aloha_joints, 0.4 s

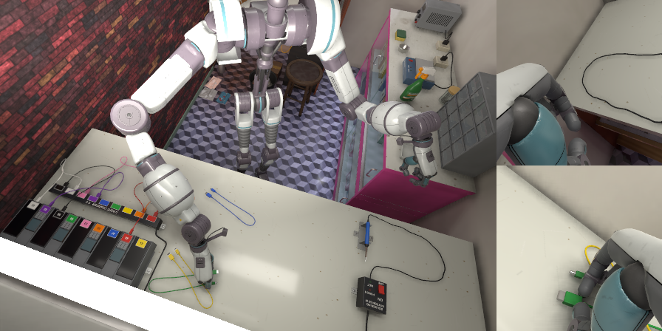R joints 81 53 -105 79 46 -34 72, 787 -407 1, 5 10 -99, 97 -25 2, 1, tips 24 43 132, 27 74 134, 9 55 81. L joints 24 31 10 113 20 -97 18, 620 482 203, 0 1 -100, -94 -34 -1, 2, tips 24 -42 133, 27 -75 135, 9 -54 93. Torso joints 568. Base. Camera 931 -333 1102, -48 15 -86, 22 98 5
[0.415, 0.548, 0.182, 1.971, 0.357, -1.692, 0.313, 0.02, 0.024, -0.042, 0.133, 0.027, -0.075, 0.135, 0.009, -0.054, 0.093, 1.406, 0.924, -1.824, 1.374, 0.803, -0.600, 1.260, 0.01, 0.024, 0.043, 0.132, 0.027, 0.074, 0.134, 0.009, 0.055, 0.081, 0.568, 0.000, 0.000, 0.000]

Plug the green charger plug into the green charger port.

[0.419, 0.548, 0.181, 1.970, 0.357, -1.693, 0.314, 0.02, 0.024, -0.042, 0.133, 0.026, -0.075, 0.135, 0.009, -0.054, 0.093, 1.409, 0.919, -1.831, 1.364, 0.829, -0.601, 1.238, 0.00, 0.024, 0.044, 0.132, 0.027, 0.074, 0.135, 0.009, 0.054, 0.086, 0.568, 0.000, 0.000, 0.000]
